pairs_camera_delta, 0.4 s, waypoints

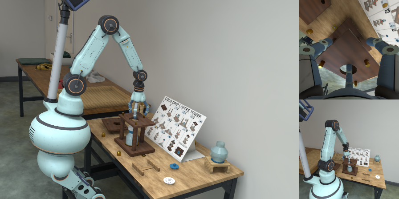R -79 91 1863, -9 95 29, 77 25 -59, 93, tips 0 -53 147, 47 27 147, -48 28 146. Base. Camera 839, 9 -95 -30

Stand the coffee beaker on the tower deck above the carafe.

position x=+10 y=-39 z=-1 rotation rx=+0.6 ry=-0.6 rz=+0.1 grip=-11 thumb thumb_x=+0 thumb_y=+1 thumb_z=+0 index index_x=-12 index_y=-7 index_z=-1 middle middle_x=+13 middle_y=-8 middle_z=-1 | base forward=+0 left=+0 turn_left=+0.0
